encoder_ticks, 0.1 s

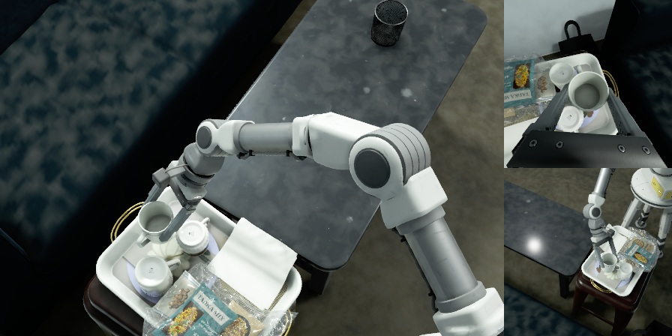R joints -11 65 33 74 14 41 86, 488 442 174, -21 60 -78, 94 33 0, 67. Torso joints 32. Camera 19 337 1268, 44 -8 -89, -20 -98 -1
1919,2791,2422,2885,2210,2520,3023,67,32

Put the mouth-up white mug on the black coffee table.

1963,2738,2423,2937,2238,2494,3046,57,32
